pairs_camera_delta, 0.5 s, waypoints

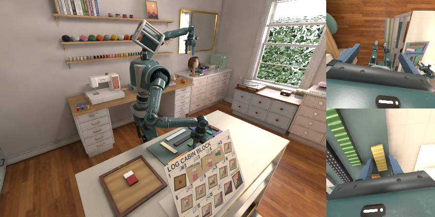R 229 264 975, -1 89 45, 69 33 -64, 46. L 254 -532 1436, 0 89 45, 41 41 -82, 110. Base. Camera 1555, 0 -89 -45

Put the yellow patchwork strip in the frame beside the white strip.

R: position x=+0 y=+1 z=+1 rotation rx=+0.0 ry=+0.7 rz=+0.3 grip=-23 | base forward=+0 left=+0 turn_left=+0.0
